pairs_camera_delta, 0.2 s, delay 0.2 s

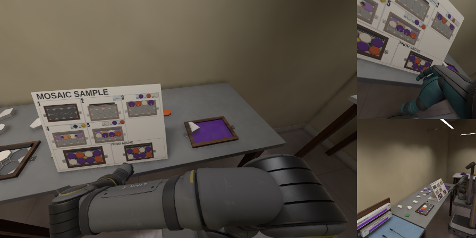R -178 201 424, -19 65 73, 36 -64 67, 44, tips 13 1 105, 13 78 105, 5 36 62. Base. Head -12 44. Camera 1344, 0 -72 -69

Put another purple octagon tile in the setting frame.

position x=+0 y=+0 z=+0 thumb thumb_x=+0 thumb_y=+0 thumb_z=+0 index index_x=+0 index_y=+0 index_z=+0 middle middle_x=+0 middle_y=+0 middle_z=+0 | base forward=+6 left=-89 turn_left=+0.0
